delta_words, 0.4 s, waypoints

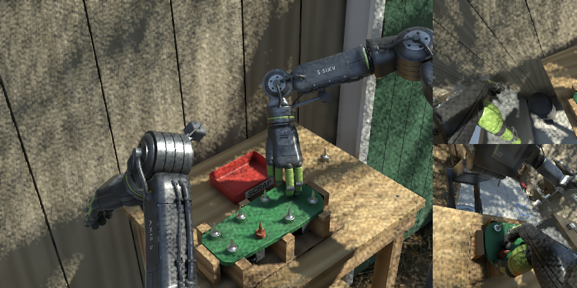R 115 829 978, 1 100 -1, 3 -1 -100, 31, tips 15 24 125, 24 69 125, 6 69 125, -10 40 66, -22 39 59. L -182 660 688, 0 100 0, 85 0 -53, 96, tips 15 12 123, 21 -106 124, 4 -106 125, -13 -107 122, -28 -104 102. Base. Camera 918, -4 59 81, 100 6 0

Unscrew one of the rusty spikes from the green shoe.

R down 1 near 1 cw 32 open 1t500500499i500499500m500499500l500500500 L right 0 B500500500
